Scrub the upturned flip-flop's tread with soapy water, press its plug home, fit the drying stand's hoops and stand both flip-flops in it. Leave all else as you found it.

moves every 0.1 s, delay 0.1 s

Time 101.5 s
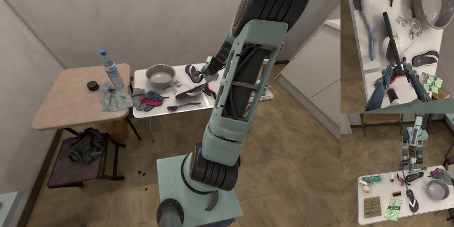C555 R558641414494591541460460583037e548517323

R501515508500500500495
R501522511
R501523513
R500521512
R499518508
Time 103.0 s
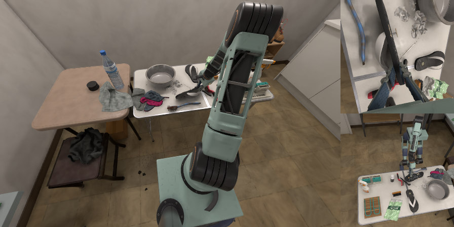C555 R558655421494591541460460583015e551528334

hold
hold
R500500500500500500504
hold
hold
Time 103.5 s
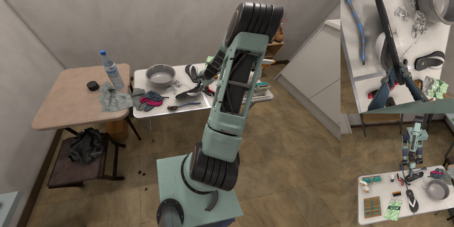C555 R558655421494591541461460583015e551528334

hold
hold
R497494498
R493489496
R486490493
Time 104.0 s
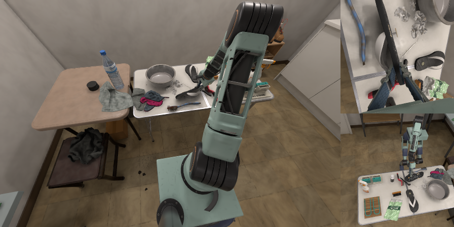C555 R557655421494591541460460583015e550527333

R481496490
R479499489
R480500490
R487504493
R493507496
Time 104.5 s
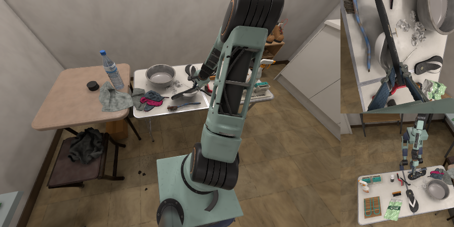C555 R547653415494591541460460583015e544522330

R497507499
R499505500500500500513
hold
hold
hold
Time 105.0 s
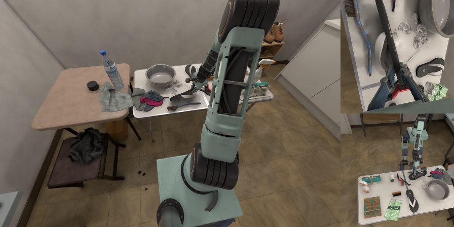C555 R546655415494591541460460583022e544523331

hold
hold
R501491496
R501481491499500501500
R498473486497500502500
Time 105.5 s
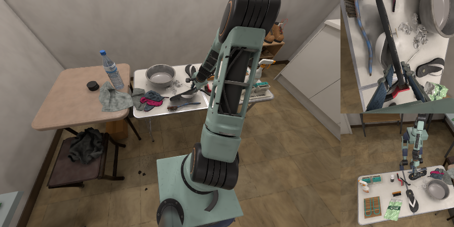C555 R546653413494591541460460583028e544520328

R493474482493499504500
R482485478486497508500
R472499474479495513500
R467512472476494515500
R466518471477494515500
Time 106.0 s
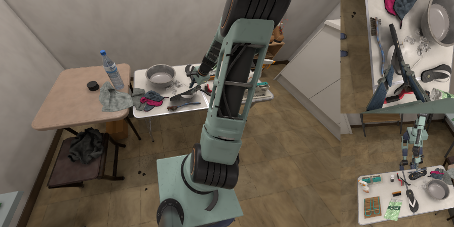C555 R537645402478596517461475588028e542519328

R470514474481495512500
R476507478485496509500
R484501485490498506500
R492500492495499504500
R497500497
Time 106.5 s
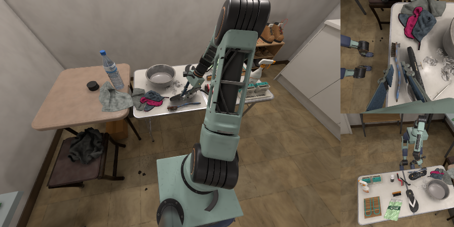C555 R525649391462592489457493590028e543526334

hold
hold
hold
R501510500500500499500
R501521500500500499495
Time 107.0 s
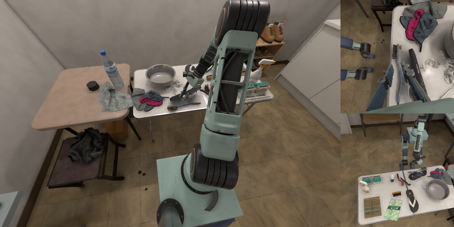C555 R524650390461591488457493590028e543527335

R501531500501500498500
R502534499501500498496
R499532498
R496525498501500499500
R493521498
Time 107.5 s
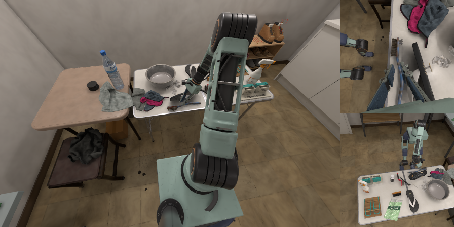C555 R524666389463592488456494590022e544535341

R492519498
R494515498
R497508499
R499503499
hold
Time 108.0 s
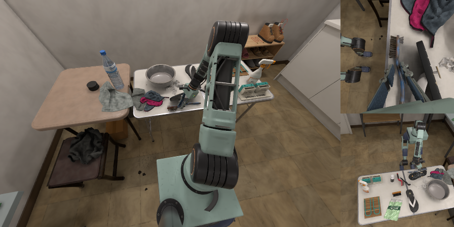C555 R521674389464593489456494590022e543539344

hold
R500499500500500500479
hold
hold
hold
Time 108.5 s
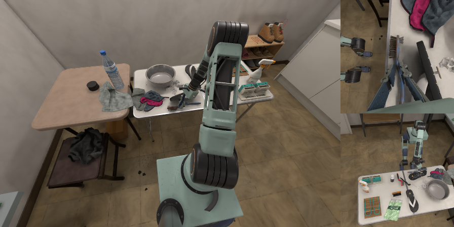C555 R521674389464593489456494590011e543539343

hold
hold
hold
hold
R501489501
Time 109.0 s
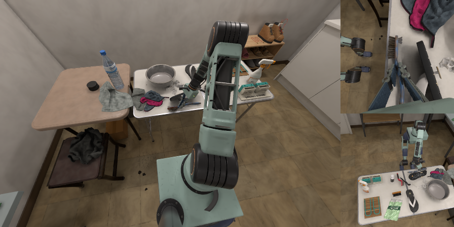C555 R521674388464593489456494590009e543539343

R503477501
R505465501
R507459502500499500500
R512455504504496502500
R517455508509493504500
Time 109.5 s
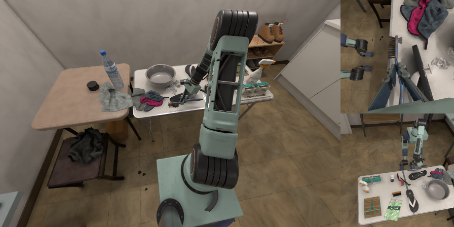C555 R523660389464593489456493589009e542530338

R520460520514490505500
R519468534519487505500
R518480544521487503500e526503494
R517488549522488502500e526510500
R519491552523488501500
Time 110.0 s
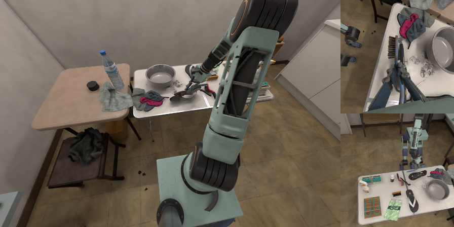C555 R534640405457590510439463571009e555525329

R521492552524488499500
R524492548524489498500
R524494541522491497500
R517507525515494498500
R508522510507498499500
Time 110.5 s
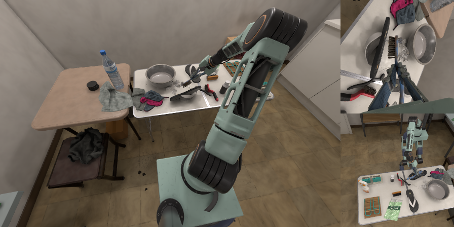C555 R546636430455581537427442537009e568533331

R503526499503500500500
R502520492
R504512486
R507506483
R507501482
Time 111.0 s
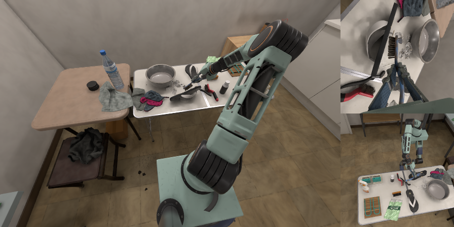C555 R548646428455579540427441534009e573536330

R507500483499500500500
R506501484
R506501484
R507501484
R506500485
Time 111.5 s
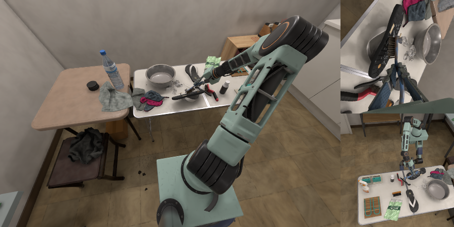C555 R552647419454580540427441534009e577533325

R504494489
R502486494
R498479498
R492475501501501501500
R478481500503504502500
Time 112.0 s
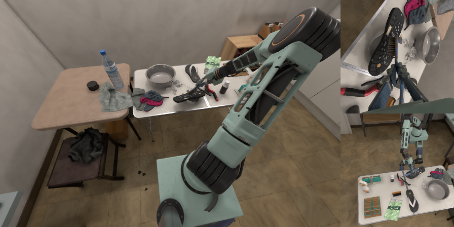C555 R553640415455580540427441534009e575526320

R466490497505506503500
R459496496506507504500
R456498495506507504500
R456499494506507504500
R457499494506507504500
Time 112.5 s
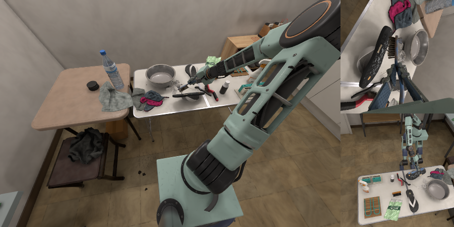C555 R535636413456574551434435536009e576523315

R464498495505506503500
R474497497504505503500
R483498499503503502500
R492498500502501502500
R497499500501500501500
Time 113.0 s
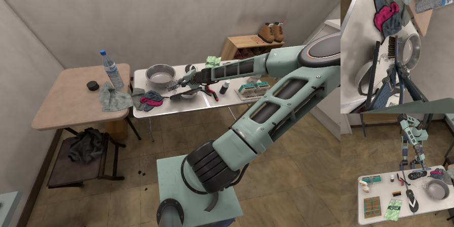C555 R518635411459567562441429538009e593538312

R499500500
hold
hold
hold
hold
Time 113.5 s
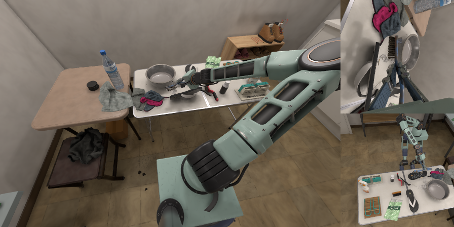C555 R518635410458566562441428537009e594538312

hold
hold
hold
hold
hold
